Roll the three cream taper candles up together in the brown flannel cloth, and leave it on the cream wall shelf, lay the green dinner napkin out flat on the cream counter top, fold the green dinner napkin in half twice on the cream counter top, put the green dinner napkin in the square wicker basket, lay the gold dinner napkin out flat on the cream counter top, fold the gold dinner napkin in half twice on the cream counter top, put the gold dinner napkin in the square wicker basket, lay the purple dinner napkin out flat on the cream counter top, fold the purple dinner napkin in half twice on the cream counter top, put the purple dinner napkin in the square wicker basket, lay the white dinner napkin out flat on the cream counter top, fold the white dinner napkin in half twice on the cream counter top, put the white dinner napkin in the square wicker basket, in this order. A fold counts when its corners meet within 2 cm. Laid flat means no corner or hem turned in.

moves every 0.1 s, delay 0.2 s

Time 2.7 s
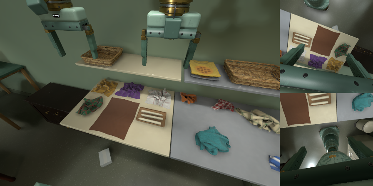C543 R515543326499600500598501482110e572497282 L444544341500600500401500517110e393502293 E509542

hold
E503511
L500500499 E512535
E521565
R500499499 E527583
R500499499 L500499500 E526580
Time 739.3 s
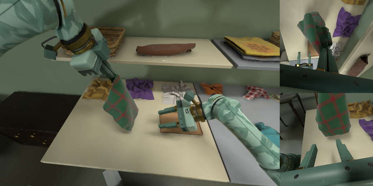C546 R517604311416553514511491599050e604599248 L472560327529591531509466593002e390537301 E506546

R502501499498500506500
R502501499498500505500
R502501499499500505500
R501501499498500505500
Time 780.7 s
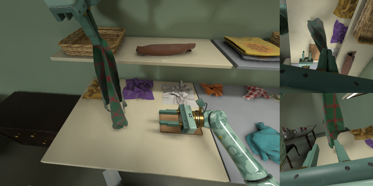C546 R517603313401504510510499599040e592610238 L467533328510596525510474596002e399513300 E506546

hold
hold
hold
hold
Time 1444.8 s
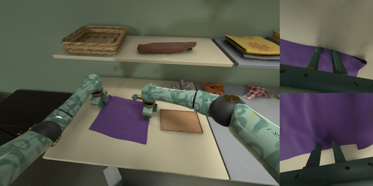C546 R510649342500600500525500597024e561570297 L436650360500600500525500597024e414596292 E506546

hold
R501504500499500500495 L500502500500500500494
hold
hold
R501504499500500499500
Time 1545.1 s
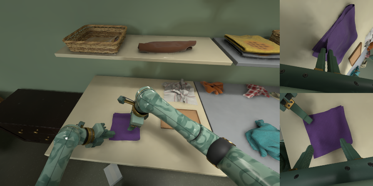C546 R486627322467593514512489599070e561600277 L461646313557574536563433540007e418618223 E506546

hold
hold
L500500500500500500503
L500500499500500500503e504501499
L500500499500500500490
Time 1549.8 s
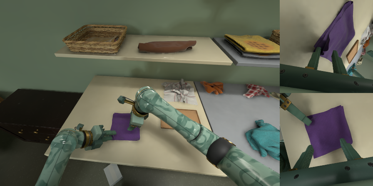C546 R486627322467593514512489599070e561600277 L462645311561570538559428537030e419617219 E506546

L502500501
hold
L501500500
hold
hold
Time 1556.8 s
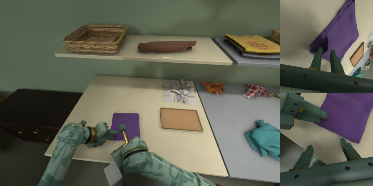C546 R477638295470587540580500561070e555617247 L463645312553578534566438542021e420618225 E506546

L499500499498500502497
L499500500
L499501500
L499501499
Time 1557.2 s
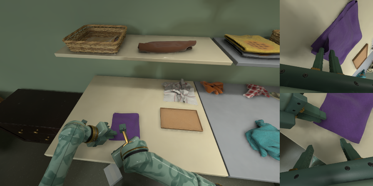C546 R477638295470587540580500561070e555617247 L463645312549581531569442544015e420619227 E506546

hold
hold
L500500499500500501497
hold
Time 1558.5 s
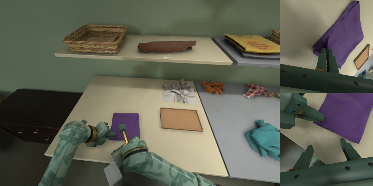C546 R477638295470587540580500561070e555617247 L462646311548582531569443544004e419619226 E506546

L499499499500500500495
hold
L500500499
hold
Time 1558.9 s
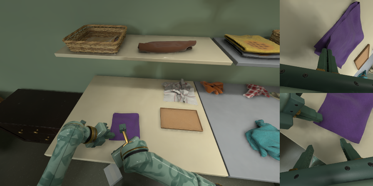C546 R477638295470587540580500561070e555617247 L461646311548582531569443544002e418618226 E506546

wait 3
L499499499501500498500
L498499499502500497500
L497499499502500497500
L496498498503500496500
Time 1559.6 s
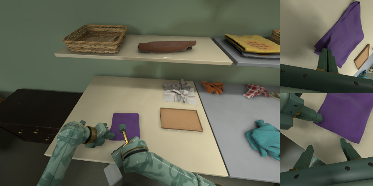C546 R477638295470587540580500561070e555617247 L461646310549581531569442544002e418618225 E506546

L496498498503500496500
L496498497503500496500
L497499498503500496500
L497500498502500496500
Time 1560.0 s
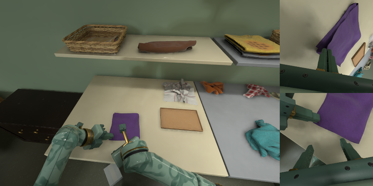C546 R477638295470587540580500561070e555617247 L459645310553577534565437541002e417617222 E506546

L497501498502500497500
L497501498502500497500e503498493
L497501498502500497500
L498501499502500497500
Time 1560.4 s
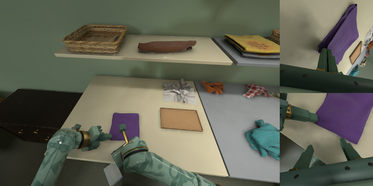C546 R477638295470587540580500561070e555617247 L458645309558573537562432539002e416616218 E506546

L498501499502500497500
hold
L500500499501500499500
hold
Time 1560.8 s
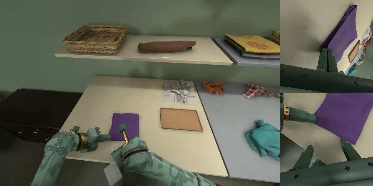C546 R477638295470587540580500561070e555617247 L457646309561569539558428537002e417616216 E506546

L500500500
hold
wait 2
L499500499500500499500
L498501499
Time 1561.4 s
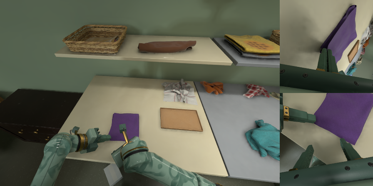C546 R477638295470587540580500561070e555617247 L457646308562568539558427537002e417616215 E506546

L498501499501500499500
L498501499
hold
hold
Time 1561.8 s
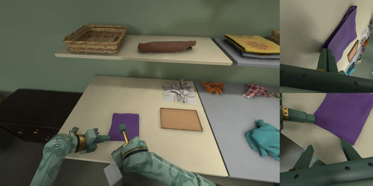C546 R477638295470587540580500561070e555617247 L456646308562567540557426536002e416615215 E506546

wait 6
L500499500500500499510
L501498500500500499509
L502497501
L502497501500500500506
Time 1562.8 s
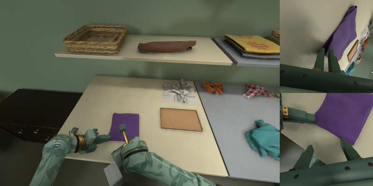C546 R477638295470587540580500561070e555617247 L456646308563567540556426536011e416615215 E506546

L502497501
hold
hold
L500499500
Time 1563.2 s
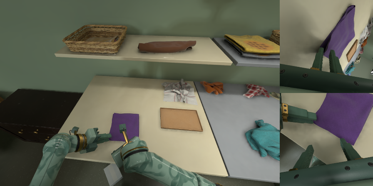C546 R477638295470587540580500561070e555617247 L457645309563567540556426536017e416615215 E506546

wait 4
L499500499500500501500
L498500498
L496500497500500501500
L495499497499500501500
L495499496499500502500
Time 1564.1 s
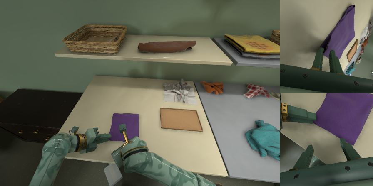C546 R477638295470587540580500561070e555617247 L456645308562567539557426536017e416615215 E506546

L495500496499500502500
L495499496499500502500
L495497497498500502500
L495495497498500503500
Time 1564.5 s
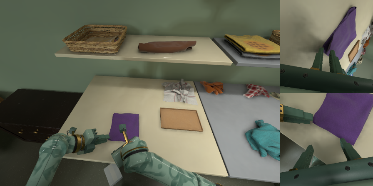C546 R477638295470587540580500561070e555617247 L454645307561569539559428537017e414614214 E506546

L496495497498500503500e497500502
L497496497498500502500
L498496499499500502500
hold
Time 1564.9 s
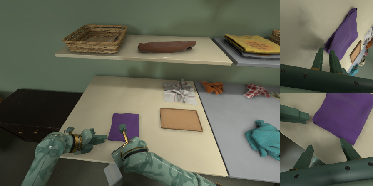C546 R477638295470587540580500561070e555617247 L452644305558573537562431539017e412614214 E506546

hold
hold
L501499500498500502496
L501499500496500505493
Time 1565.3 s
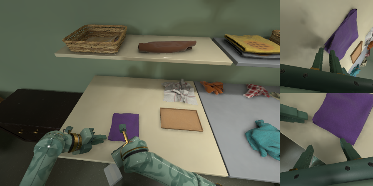C546 R477638295470587540580500561070e555617247 L451643305556574536563433540017e411614215 E506546

L502498501495500507500
L504497502495500508500
L505497503494500509500
L505497504494501509500
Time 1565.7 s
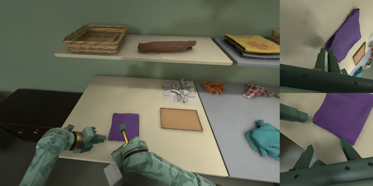C546 R477638295470587540580500561070e555617247 L452642305552579533567439543009e409614218 E506546

L505496504494501509500e500504527
L505497503493500510491
L505497503493500510500
L504498503494500509500
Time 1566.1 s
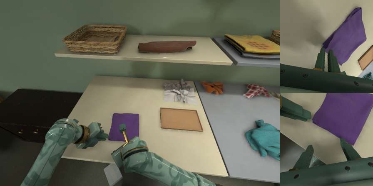C546 R477638295470587540580500561070e555617247 L454641307540588525574452547009e408616229 E506546

L504500502494500509500
L504502501494500509500
L504503501494500509500
L504504501493500509500
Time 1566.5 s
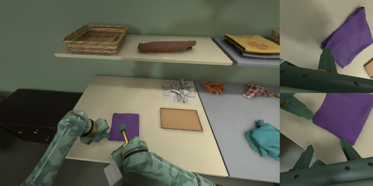C546 R477638295470587540580500561070e555617247 L456641308527595517580468551000e409616241 E506546

L504504501494501510500e501496526
L503504501494501509500e494493528
L502504500494500508500e492491526
L501504500495500507500e494492521
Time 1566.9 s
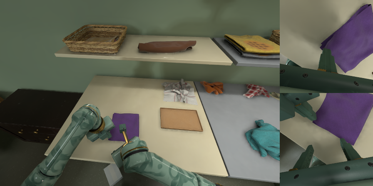C546 R477638295470587540580500561070e555617247 L457642309513599509584485553000e410616251 E506546

L500504499497500504500e495494513
L499505499498500502500e494496507
L498505499499500501500e494496504
L498505499499500501500e494496503
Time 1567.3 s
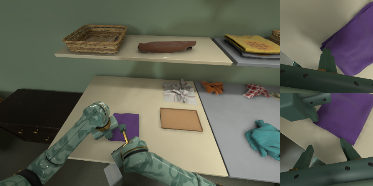C546 R477638295470587540580500561070e555617247 L457644309502600502584497553000e408612260 E506546

L499503499e494496504
L499502499500500501500e494497504
hold
hold
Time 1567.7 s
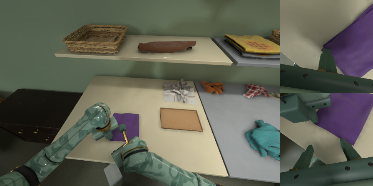C546 R477638295470587540580500561070e555617247 L457647308501600500584499554000e405611262 E506546

hold
L499501500
L499502501
L499502501
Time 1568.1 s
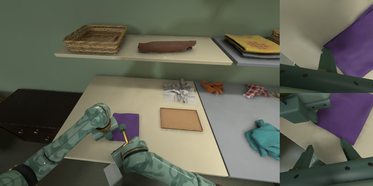C546 R477638295470587540580500561070e555617247 L456647308500600500584500554000e404610263 E506546

L498503500
L499503500
L500503500
L500502500
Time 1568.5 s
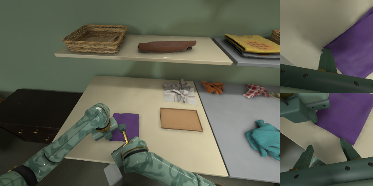C546 R477638295470587540580500561070e555617247 L456648309500600500584500554000e404610262 E506546

L500502500
L500502500
L500502500
hold
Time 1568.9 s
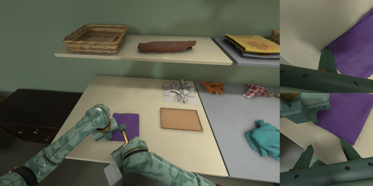C546 R477638295470587540580500561070e555617247 L456649309500600500584500554000e404611261 E506546

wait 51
L500500500
L500498500
L500494500
L500490499
L500489499
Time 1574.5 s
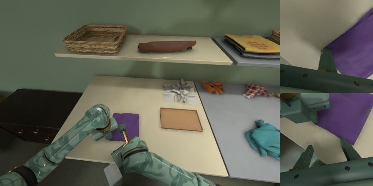C546 R477638295470587540580500561070e555617247 L456649309500600500584500554000e404611261 E506546

L501490500e493493509
L502491501500500499500e493492510
L504492501501500498500e494493508
L507492502502500497500
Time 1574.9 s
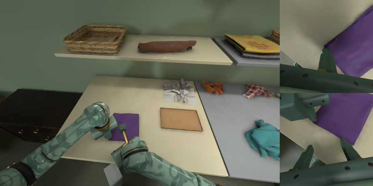C546 R477638295470587540580500561070e555617247 L456645309500600501584500554000e402609265 E506546

L508492502502500497500
L507493502501500497500
L506496501501500498500
L504498501
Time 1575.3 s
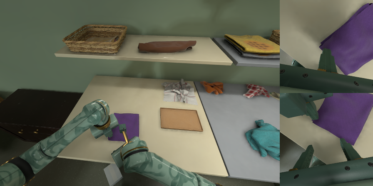C546 R477638295470587540580500561070e555617247 L458641310504600503584496554000e401607267 E506546

hold
hold
L500500499500500499500
hold
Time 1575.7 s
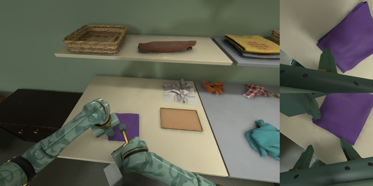C546 R477638295470587540580500561070e555617247 L460640310505600504584494554000e402607268 E506546

hold
R502499500501496500500
R504499502501492500500
R508498504501489501500 L500499500
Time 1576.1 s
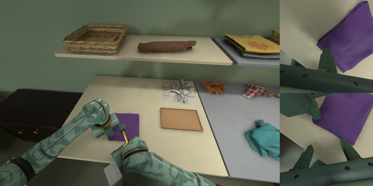C546 R477638295470587540580500561070e555617247 L460640310506600504584493554000e402607267 E506546

R511497505501488501500
R512497506502486501500
R513498508502485501500 L500500500
R513498508502486502500
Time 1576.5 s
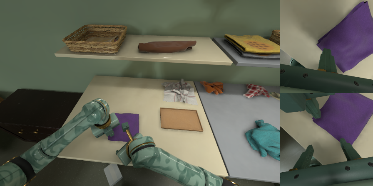C546 R480637296463586536570499572070e563616251 L460640310506600504584493554000e402607267 E506546

R511498508502486502500
R510499508502487501500
R509501509501488502500
R509502509501487502500
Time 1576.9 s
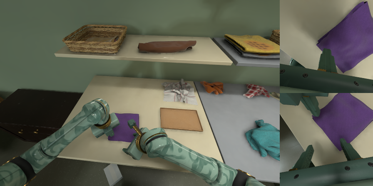C546 R485636300454584530553498585070e574611256 L460640310506600504584493554000e402607267 E506546

R509502510502487502500
R508503511502487502500
R508503511501488502500
R507502510501489503500
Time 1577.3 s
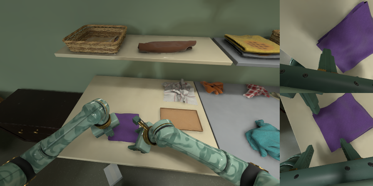C546 R489637304447582523536497593070e581607260 L460640310506600504584493554000e402607267 E506546

R506502508502489502500
R504502505502490502500
R503501503501493502500
R502500502501496501500
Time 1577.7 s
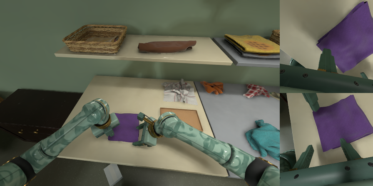C546 R492638308441580515519495598070e585603263 L460640310506600504584493554000e402607267 E506546

hold
hold
hold
R501500500500500497486 L501499501498499499500
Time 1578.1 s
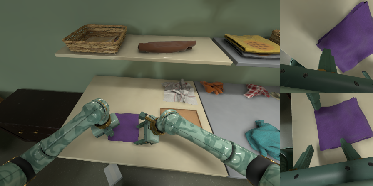C546 R493639309439578512512494599070e586602263 L460640310506600504584493554000e402607267 E506546

R503501501501501494472 L503499503497498498500
R504501502503501492500 L504498507495497497500
R506502503503501491486 L506498510494497496500
R508502505503501491500 L508497513494497495500
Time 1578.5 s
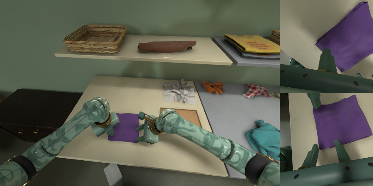C546 R494639310444582513512493599042e586602265 L461640311508600500583493556000e402607268 E506546

R508502505504501490486 L509496515493496495500
R508501505504502489500 L510496516493496495500e513497515
R507501505504502489486 L511496516493496495500e514497515
R506502504504501489500 L511496516493496495500e514496515
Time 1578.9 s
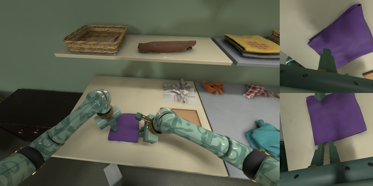C546 R497640312456588518512486598014e585600268 L464639317515598491579494561000e405605274 E506546

R505502504504501489500 L511497516493495495500
R503503503504502488500 L511498515493495495500
R502504503504504488500 L510498513494496496500
R501505503505504487500 L511498512495497496500
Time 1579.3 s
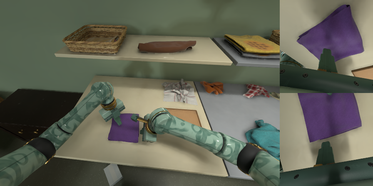C546 R500641314472593524511478597000e581599271 L469638324523596481574496567000e411604281 E506546

R500507503505504487500 L512499511496497496500
R499507503505504487500 L513501510496496496500
R499507503505504487500 L514502510496496496500
R500506502505503489500 L515502511496496496500
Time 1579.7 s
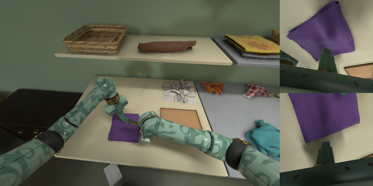C546 R500644315492595531512470595000e574599275 L474638329529592474571497571000e417602286 E506546

R500505501504502491500 L516503511496496496500
R499503500 L516503510496496496500
R498502500 L515503509496497496500
R498502500 L514503508496497496500
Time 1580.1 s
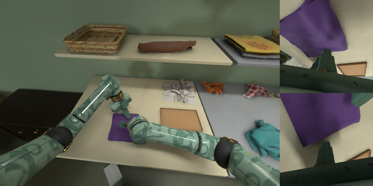C546 R500646316507593537511463592000e566600276 L481639334536588470566498575000e424601289 E506546

R496501500 L514502508497496496500e517498504
R495500500 L512502507497496497500e515499503
R494499500 L510502505497497497500
R495499500 L507502504498498497500
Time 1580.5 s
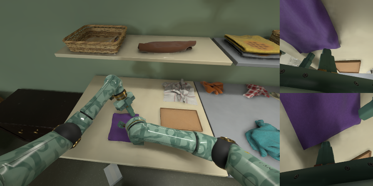C546 R499647316507593537511463592000e564600276 L487641338543584467562499578000e431599291 E506546

R496499500 L504501502498498498500
L502500500
hold
hold
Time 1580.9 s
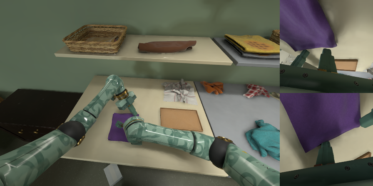C546 R497647316507593537511463592000e562600277 L490641339547581465560500580000e435598293 E506546

R500501499 L500501499
R500502499 L500503499
R500503500 L501504499
R500503500 L501506499
R500503499 L501507498
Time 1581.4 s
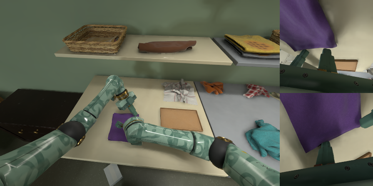C546 R497647316507593537511463592000e562600277 L490642339547581465560500580000e435598293 E506546

R500502499 L500507498
L500506499
L500506500
L500504500
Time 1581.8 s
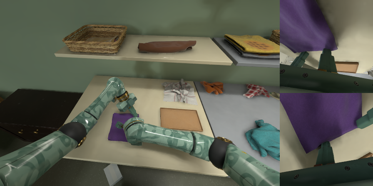C546 R497648317507593537511462592000e562600277 L490645339547581465560500580000e436599292 E506546

L500503499
hold
L500501500
hold
